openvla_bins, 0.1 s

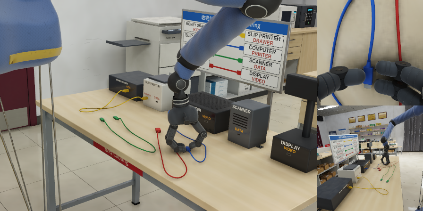R 108 163 1519, 15 93 32, -99 16 -3, 13, tips 0 -18 158, 15 17 160, -15 17 160. Base. Camera 1426, 4 -95 -31

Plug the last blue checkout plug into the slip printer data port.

128 129 128 128 127 131 30 128 128 128 128 128 128 128 128 128 128 128 128
